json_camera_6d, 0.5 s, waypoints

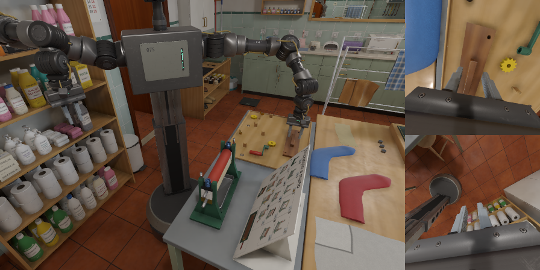R -478 -60 808, 2 83 55, -70 41 -59, 24. L 519 3 1213, 2 84 55, -91 -21 36, 45. Base. Camera 1614, -3 -83 -55
{"right": {"position": [-0.478, -0.060, 0.808], "rotation": [0.713, 0.372, -0.594, -0.700, 0.407, -0.587], "gripper": 0.024}, "left": {"position": [0.519, 0.003, 1.213], "rotation": [-0.416, 0.506, -0.756, -0.909, -0.211, 0.359], "gripper": 0.045}, "base": [0.000, 0.000, 0.000]}

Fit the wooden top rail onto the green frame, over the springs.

{"right": {"position": [-0.478, -0.060, 0.808], "rotation": [0.707, 0.376, -0.599, -0.707, 0.403, -0.581], "gripper": 0.024}, "left": {"position": [0.532, 0.031, 1.263], "rotation": [-0.407, 0.508, -0.759, -0.913, -0.205, 0.352], "gripper": 0.045}, "base": [0.000, 0.000, 0.000]}
